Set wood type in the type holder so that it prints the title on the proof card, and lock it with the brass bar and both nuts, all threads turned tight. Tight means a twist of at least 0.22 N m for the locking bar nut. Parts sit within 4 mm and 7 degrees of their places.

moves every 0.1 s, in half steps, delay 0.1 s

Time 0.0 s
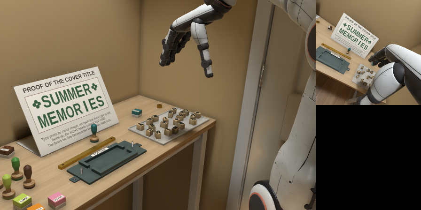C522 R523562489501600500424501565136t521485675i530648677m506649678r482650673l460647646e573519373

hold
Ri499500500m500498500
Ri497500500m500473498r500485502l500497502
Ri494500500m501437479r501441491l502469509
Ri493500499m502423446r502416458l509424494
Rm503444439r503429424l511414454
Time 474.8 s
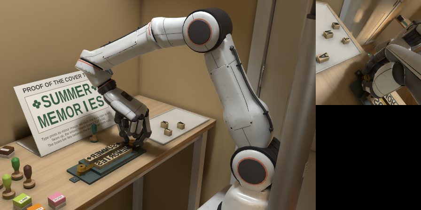C522 R483633502500600500595500468014t519550675i534585677m509585677r486557585l470557577e531530456

R503496499500550500500
R502496501499538502500t507526491i497488496m499487494r499501497l500501497
R502496501499520502500
Rt510526491r499502498l500501498
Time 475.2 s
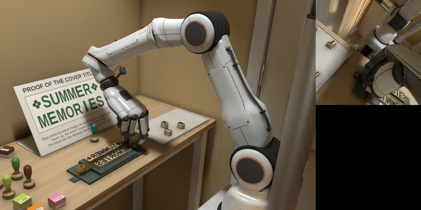C522 R483633502500600501582500443013t516551675i534585677m508584677r486558581l469558573e531531460

R503498499
hold
Rt511526491i497487495r500502499
hold
Rt509520493i498490496m500491496
Rt503507498i499497499m500497499r500499500
Rt500499500i500501500m500501500
Rt500499500i500502500m500501500
Rt500499500i500502500m500502500
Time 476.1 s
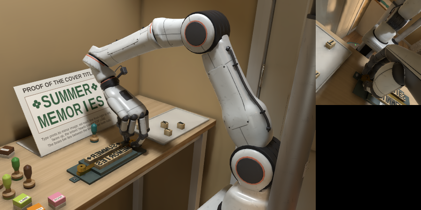C522 R483633502500600500582500443016t516549675i534586677m508585677r486560580l469559572e531531460

Rt501498500i500502500m500502500
Rt501493500i500506500m500506500r500499502l500499502
Rt504490501i499508501m500509501r500496504
Rt504493501i499506501m501506501r500498508l501498507
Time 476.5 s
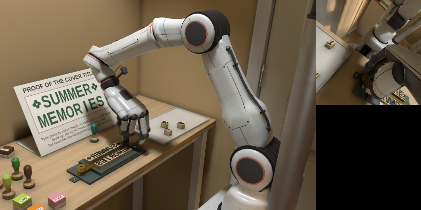C522 R483633502500600500582500443025t517544675i534591677m508590677r486559581l469558573e531531460

Ri500502501l501499505
Rr500499505
Rt501499500r500500503l501498504
Rr500500503l501498504
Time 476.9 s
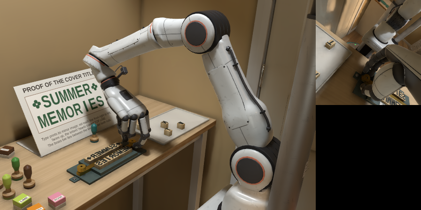C522 R483633502500600500582500443034t520539676i534595678m509594678r486556589l469557579e531531460

Rr500500503l501498504
Rr500500503l500500502
R503498499500496500500t501502500i499498500m500498500l500501502
R503498499500474500500m500499500
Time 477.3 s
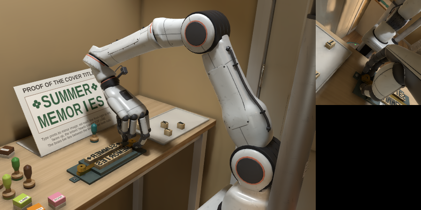C522 R484633502500600500582500443035t521538676i534594678m509594678r486557593l470555584e531531460

R502496497500448500500t501507499i499495499m500497499r500501498l501501498
R500496496500430500500t500499500i500499500m500499500r500500501l501500500
R502496497502420501500t500504499i500497499m500497499r500500499l500500499
R501498498502426501500t500499501i501499500m500499501r500500502l500500502
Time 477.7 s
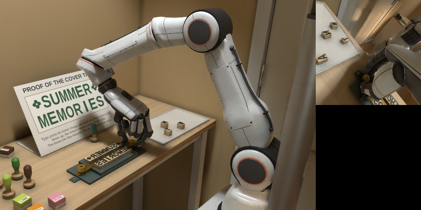C522 R483632502499600500600501490029t522541676i533591678m509592677r486557593l470556584e533528453

R502500497503440499500t500505501i500493500m500494501l500500501
R501500498501466498500t500508501i500490501m500489501
Rt500511500i500494500m500493500
R502500501500502500500t501508497i499497498m500497497r500500498l500500498
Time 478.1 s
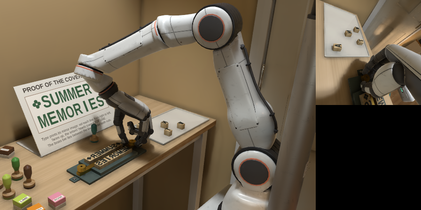C522 R484632502500600500598500518017t522547677i534585679m509585679r486557594l470556585e536526449

R501500498502504501500t502518493i498493496m499493495r500500496l501500496
Rt502516493i498492496m499493495r500500496
R503498499500506500500t502523491i498488495m499489494r500500496l501501496
R502496501500518500500t502525490i498486495m500488494r500500496l501501496
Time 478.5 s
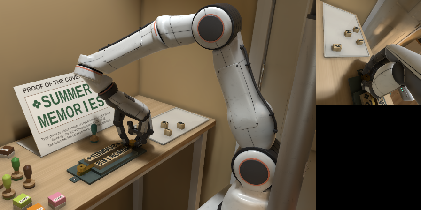C522 R483633502500600500599500515015t522549675i534586677m508585677r486557590l470556580e536526449

R502496504500532500500t503527490i497485495m500487495r500500496
R504496505500558500500r499501496l500501497
R503496506499582502500r499501496l500501497
R506496506497596501500t508527490r499501496l500501497
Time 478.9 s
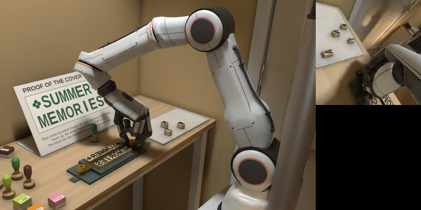C522 R483633502500600501598500483013t516550675i534584677m509585677r486557585l470557577e533528453

R507496504497594501500t512526491i497488496m499485494r500501496l500501497
R505496503499574502500
R504496500499552502500t513527490i498490496m499483492r500502498l500501498
R504498500499528502500
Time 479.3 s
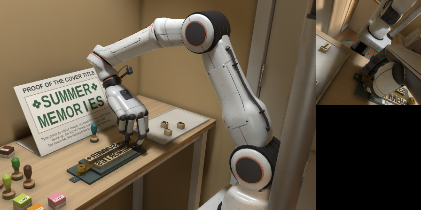C522 R484633503501600501571500430013t515550675i533582677m509586678r486558581l469559573e532531462

Rt515527490r499502499
hold
Rt507527490i498491497r499502499
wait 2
Rt503514496i499495499m499492497
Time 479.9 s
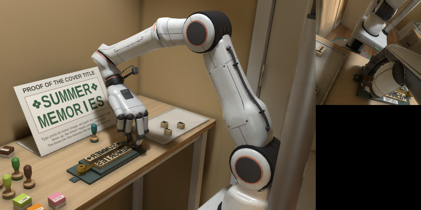C522 R484633503500600500565500424014t521549675i534582677m508586678r485561579l469559572e533531463

Rt501500500i500500499m500499500r500499500
Rt500499500i500501500m500501500
Rt500499500i500502500m501501500
R502498501t500499499i500502500m500502499
Rt501498500i500503500m500502500
Rt500492500i500509500m500507499r500499505l501498505
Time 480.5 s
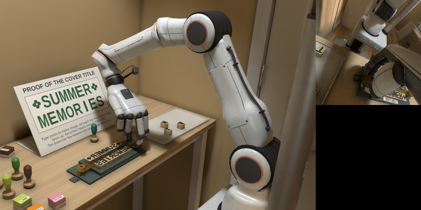C522 R484633503500600500565500424019t521547675i534584677m509589678r485560580l469559572e533531463

Rt500492501i499510501m500507500l500498505
Ri500507501m500505500r501496506l501497505
Rm500501500r500498507l501499506
Rm500499500r500499506l501500505
